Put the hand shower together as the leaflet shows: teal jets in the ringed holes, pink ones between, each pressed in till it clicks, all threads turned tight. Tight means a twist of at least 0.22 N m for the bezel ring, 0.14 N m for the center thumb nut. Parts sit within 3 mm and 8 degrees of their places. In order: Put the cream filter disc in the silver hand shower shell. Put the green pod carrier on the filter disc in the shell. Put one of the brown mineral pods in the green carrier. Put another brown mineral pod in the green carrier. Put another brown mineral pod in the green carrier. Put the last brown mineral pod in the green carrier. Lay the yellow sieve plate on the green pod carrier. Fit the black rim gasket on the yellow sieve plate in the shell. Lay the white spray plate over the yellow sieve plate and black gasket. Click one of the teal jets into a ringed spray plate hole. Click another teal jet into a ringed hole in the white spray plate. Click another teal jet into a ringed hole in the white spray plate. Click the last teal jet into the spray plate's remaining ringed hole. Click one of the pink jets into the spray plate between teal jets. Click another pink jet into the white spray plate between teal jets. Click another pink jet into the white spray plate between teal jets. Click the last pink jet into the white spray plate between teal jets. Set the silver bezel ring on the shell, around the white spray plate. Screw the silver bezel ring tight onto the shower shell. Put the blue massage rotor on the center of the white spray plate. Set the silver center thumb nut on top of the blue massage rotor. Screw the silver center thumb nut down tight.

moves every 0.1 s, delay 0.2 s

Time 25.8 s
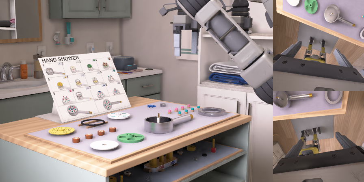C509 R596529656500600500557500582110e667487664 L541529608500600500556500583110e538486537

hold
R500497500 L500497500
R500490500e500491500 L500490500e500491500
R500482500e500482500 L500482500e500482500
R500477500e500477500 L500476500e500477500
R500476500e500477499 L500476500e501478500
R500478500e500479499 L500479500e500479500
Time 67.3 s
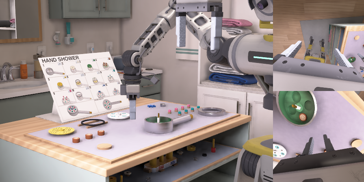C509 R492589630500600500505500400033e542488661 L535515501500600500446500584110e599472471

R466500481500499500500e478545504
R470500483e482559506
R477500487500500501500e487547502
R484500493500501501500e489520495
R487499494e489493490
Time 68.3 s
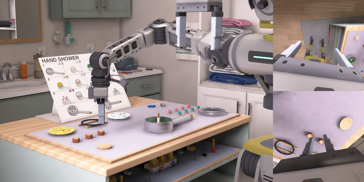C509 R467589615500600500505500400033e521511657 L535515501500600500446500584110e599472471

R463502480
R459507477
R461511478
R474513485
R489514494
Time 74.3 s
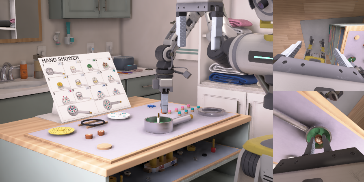C509 R526587641500600500505500400024e567475659 L535515501500600500446500584110e599472471

R499504500
hold
hold
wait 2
R500506500
R501513500
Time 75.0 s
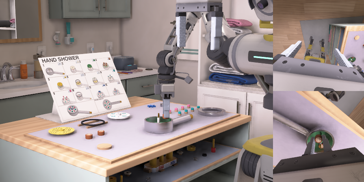C509 R527591642500600500505500400024e564476660 L535515501500600500446500584110e599472471

R500516500
R500516501
R500513500
R501509500
R500504500
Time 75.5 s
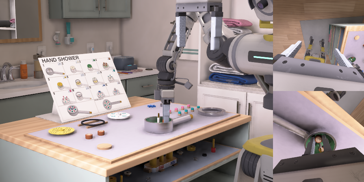C509 R527597642500600500505500400024e558479661 L535515501500600500446500584110e599472471

hold
hold
hold
R500500500500500500510
R500500500500500500506
hold
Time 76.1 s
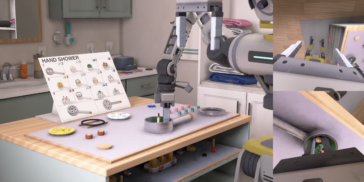C509 R527599642500600500505500400024e555481662 L535515501500600500446500584110e599472471

hold
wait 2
R500494500
R500486500
R500479500
R497476499500501500500
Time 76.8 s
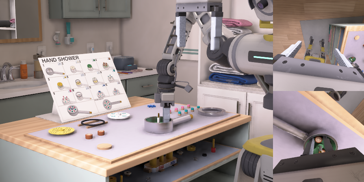C509 R527598642500600500505500400030e556480662 L535515501500600500446500584110e599472471

R485476496500503500500
R471478493500504500503
R459487490500505500500
R451496487500505500500
R447501486500505499500
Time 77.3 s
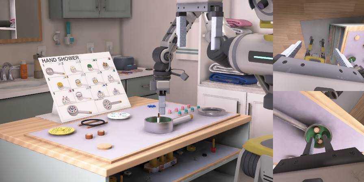C509 R520586640500600500501500400032e563476659 L535515501500600500446500584110e599472471

R447501486500504500500
R448501487500504501500
R448502487500504501500
R448505487500504500500e465540503
R450508487500504500503
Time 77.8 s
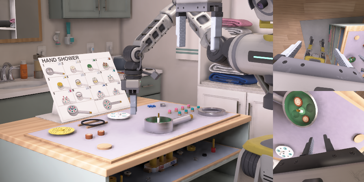C509 R493585633500600500493500400033e543487662 L535515501500600500446500584110e599472471

R463509490500504501500
R477510494500504501500
R483509495500503501500
R483510496500503501500e489525498
R485512497500503501500e490513495
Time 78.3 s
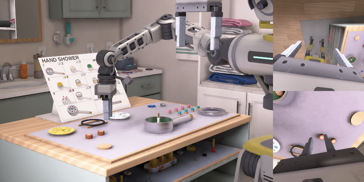C509 R471589627501600500485500401036e528508662 L535515501500600500446500584110e599472471

R492514498500502501500e491506494
R497512499500501501500
R499507500
hold
R500500499500500500500
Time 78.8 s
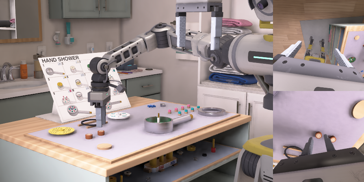C509 R466596626500600500481500402036e524515660 L535515500500600500446500584110e599472471

R500500499
hold
hold
R500504501
R500508501
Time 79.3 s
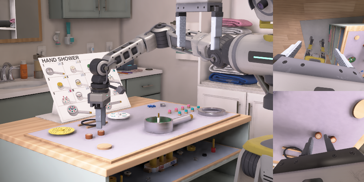C509 R466596626500600500481500402036e523515660 L535515501500600500446500584110e599472471

R500511500
R500510500
R500509500
R500507500
R500504500
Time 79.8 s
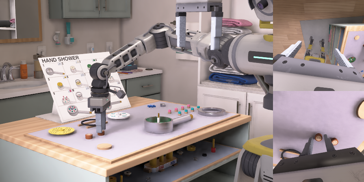C509 R466601626500600500481500402036e522515659 L535515501500600500446500584110e599472471

hold
hold
R500500500500500500484
hold
hold
R500500500500500500493
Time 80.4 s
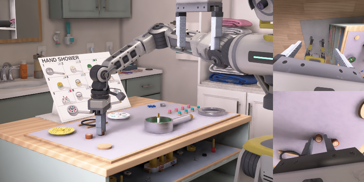C509 R466602626500600500481500402034e522515658 L535515501500600500446500584110e599472471

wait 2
R500493500500495500504
R501487501500489500500
R504485502500485500500e512518513
R507487503500483499500e520548519
R508488502500483499500e519560514
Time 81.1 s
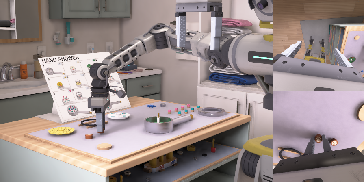C509 R466599626500600500488500401024e523515659 L535515501500600500446500584110e599472471

R508488502500484500500e514546506
R508487504501484500500
R515487506500479500500
R525484510500471500500
R535484515500466500500e530529508
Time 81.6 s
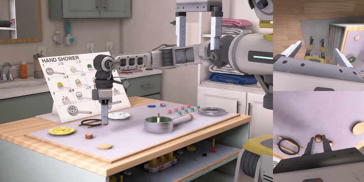C509 R469592627500600500519500402024e531537665 L535515501500600500446500584110e599472471

R542487518501465499500e536517512
R547491520501466499500e542512513
R549495520500469499500e547507513
R550497520500471499500e550507510
R550499520500469499500e552509505
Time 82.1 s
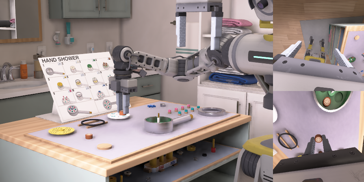C509 R488585636499600500571500430024e548550670 L535515501500600500446500584110e599472471

R548501519500466499500
R544506518500465499500
R537511514500467499500
R522515508500477500500
R507515503500487500500e513506495
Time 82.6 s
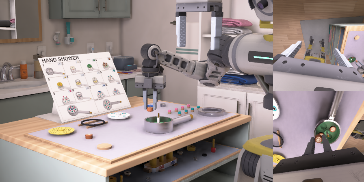C509 R514585647500600500598500481024e576555673 L535515501500600500446500584110e599472471

R501509500e502507496
hold
R500500500500500500500
hold
R500502500
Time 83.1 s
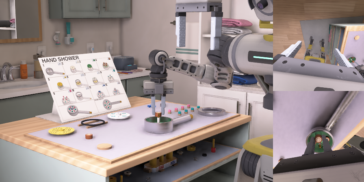C509 R519590649500600500600500505024e585557670 L535515501500600500446500584110e599472471

R500508499
R499513499
R499516500
R500516500
R500512500
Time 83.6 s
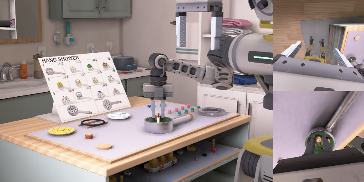C509 R519594649500600500600500505024e585558670 L535515501500600500446500584110e599472471

R500508500
hold
R500501500
hold
hold
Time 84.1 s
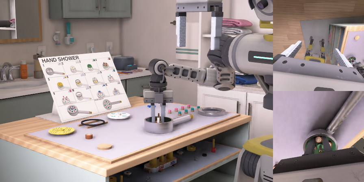C509 R519599649500600500600500505024e587559669 L535515501500600500446500584110e599472471

hold
R500501500500499500510
R500501500500499500506
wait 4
R500494500
R500487500
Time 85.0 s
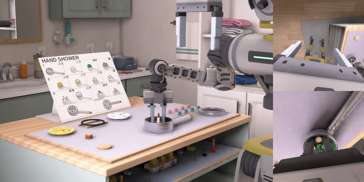C509 R519599649500600500600500506030e587559669 L535515501500600500446500584110e599472471

R498481500
R494480499
R480484497
R464489495500500500503
R454494493
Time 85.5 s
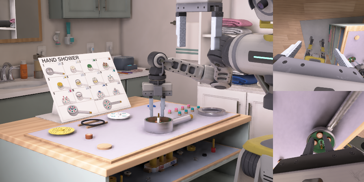C509 R517591648500600500600500506030e584557671 L535515501500600500446500584110e599472471

R451498491
R451500486
R452500482
R454500477
R456500474
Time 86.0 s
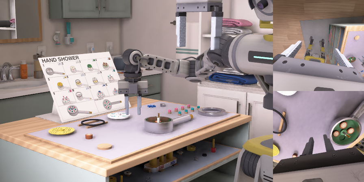C509 R492589643501600500600499506033e558551673 L535515501500600500446500584110e599472471

R458500470
R460500468499500501503
R461501467
R462503467
R465509469500501500500e459457461
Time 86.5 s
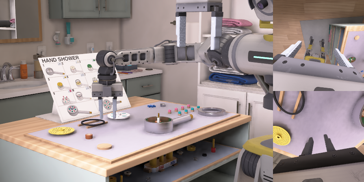C509 R470589627500600500600500506036e533533667 L535515501500600500446500584110e599472471

R470514472e466471460
R482517482e479485472
R494515494499499501500e491491486
R500510500
hold
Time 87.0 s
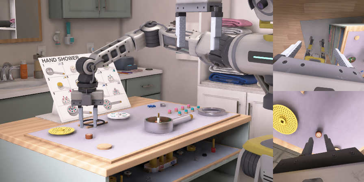C509 R455595614501600501600499505036e513513648 L535515500500600500446500584110e599472471

hold
hold
R501504501
R501509501
R501511500e497498495
